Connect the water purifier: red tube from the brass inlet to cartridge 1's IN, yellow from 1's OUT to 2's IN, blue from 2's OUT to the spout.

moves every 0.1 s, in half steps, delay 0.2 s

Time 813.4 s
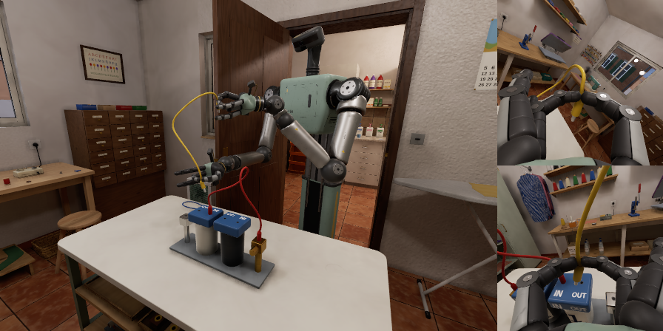C515 R456566441471502404405511529001t500488629i523602630m500507630r477599632e520567573 L468495468404495473480445581000t500510630i523422645m500494632r477422645e586561470

Rt500512492i500494505r500495503
Ri500493505m500480486r500496502
Rt500513492i500493505m500479485r500494504
Rt500514491i500493504m500478484r500493504
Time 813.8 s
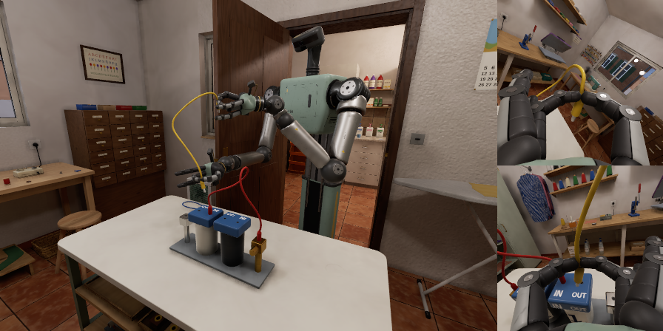C515 R456566441471502404405511529000t500489628i523595636m500507630r477591639e520567573 L468495468404495473480445581000t500510630i523422645m500494632r477422645e586561470

R501496501i500493504r500493504
Rt500514490m500477482
Rt500515490i500494503m500476482r500496502
Ri500495503m500475481r500496502
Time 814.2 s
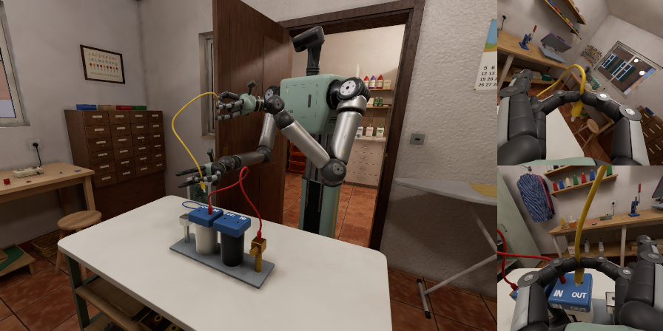C515 R456565441471502404405511529000t500489628i523586641m500507630r477584643e520567573 L468495468404495473480445581000t500510630i523422645m500494632r477422645e586561470

Rt500516489i500495502
Rm500474480r500497501
Rm500474479
Rt500517488i500498501
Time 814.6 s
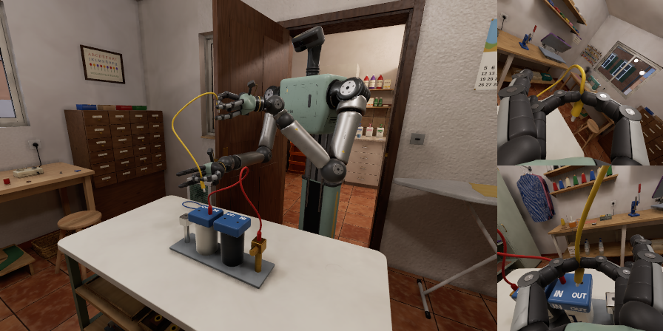C515 R456565441471502404405511529000t500489628i523579645m500507630r477579645e520567573 L468495468404495473480445581000t500510630i523422645m500494632r477422645e586561470

Rm500473478r500499500
Rt500518487m500472477
Rm500472476
Rt500518486m500471475
Rt500519486
Rm500470474
Rt500519485
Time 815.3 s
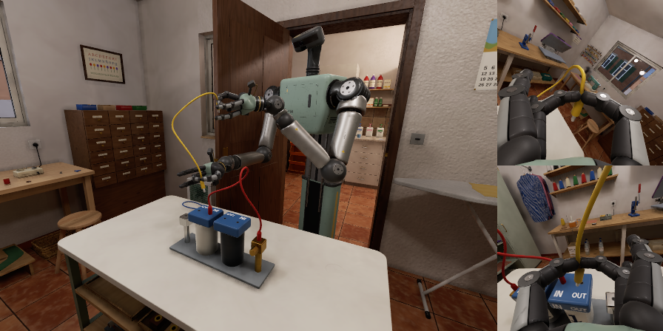C515 R456565441471502404405511529000t500490628i523577645m500506630r477577645e520567573 L468495468404495473480445581000t500510630i523422645m500494632r477422645e586561470

Rt500520485m500470473
Rm500469472
Rt500520484m500469471
Rt500521484
Rm500468470
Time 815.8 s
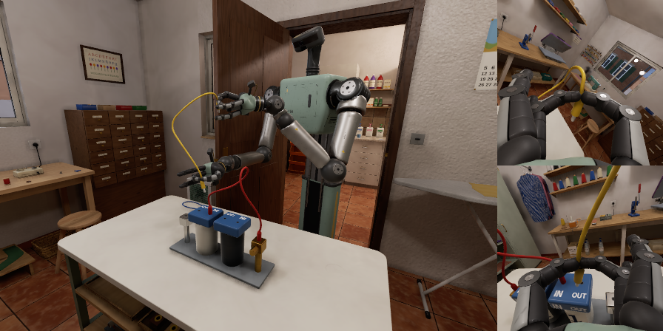C515 R456565441471502404405511529000t500490628i523577645m500506629r477577645e520567573 L468495468404495473480445581000t500510630i523422645m500494632r477422645e586561470

Rt500521483m500468469
Rt500522483m500467469
Rt500522482m500467468
Rm500466467
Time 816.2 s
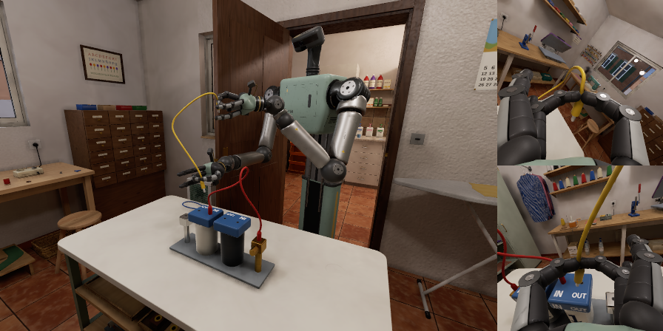C515 R456565441471502404405511529000t500491628i523577645m500506629r477577645e520567573 L468495468404495473480445581000t500510630i523422645m500494632r477422645e586561470

Rt500522481m500466466
hold
hold
hold
hold
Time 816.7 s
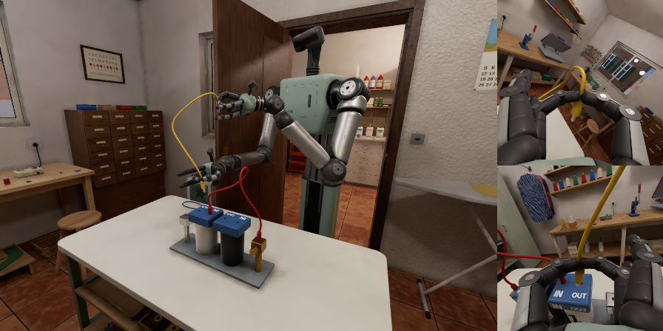C515 R456565441471502404405511529000t500491627i523577645m500506629r477577645e520567573 L468495468404495473480445581000t500510630i523422645m500494632r477422645e586561470

hold
hold
Rt500523481m500466466
hold
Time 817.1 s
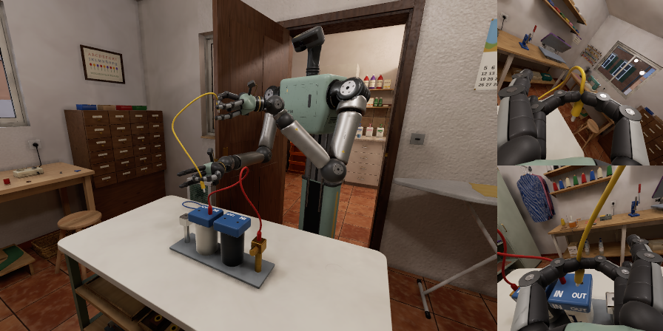C515 R456565441471502404405511529000t500491628i523577645m500506629r477577645e520567573 L468495468404495473480445581000t500510630i523422645m500494632r477422645e586561470

hold
hold
hold
hold
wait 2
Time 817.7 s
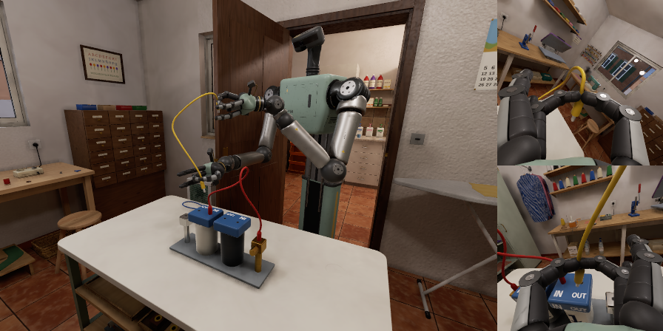C515 R456565441471502404405511529000t500491628i523577645m500505629r477577645e520567573 L468495468404495473480445581000t500510630i523422645m500494632r477422645e586561470

hold
hold
hold
hold
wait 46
